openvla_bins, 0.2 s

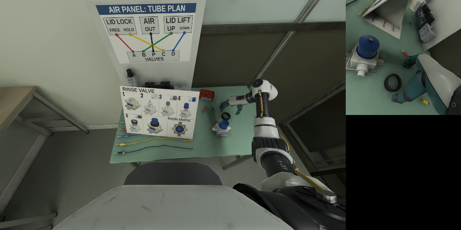R 368 -24 754, 0 57 82, -93 -30 21, 82, tips 15 -2 124, 24 95 125, 6 96 125, -10 40 66, -21 39 59. Base. Camera 1533, 0 -56 -83

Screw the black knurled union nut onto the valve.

129 136 142 128 128 128 219 128 128 128 128 128 128 128 128 128 128 128 128 128 128 128 128 128 128
